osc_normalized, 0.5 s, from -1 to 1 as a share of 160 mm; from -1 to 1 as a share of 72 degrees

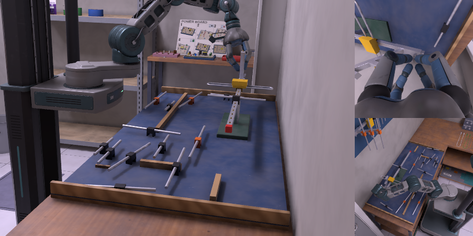R 631 271 176, 27 -32 -91, 65 75 -7, 17, tips 0 -19 157, 17 0 157, 0 18 157, -17 0 157. Base. Camera 696 -1388 445, -18 94 -29, 98 20 3

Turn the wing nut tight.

[0.005, -0.010, -0.018, -0.188, 0.229, 0.637, 0.83, 0.000, 0.009, 0.001, -0.004, 0.000, 0.001, 0.000, -0.011, 0.000, 0.003, 0.000, 0.000, 0.000, 0.000, 0.000]
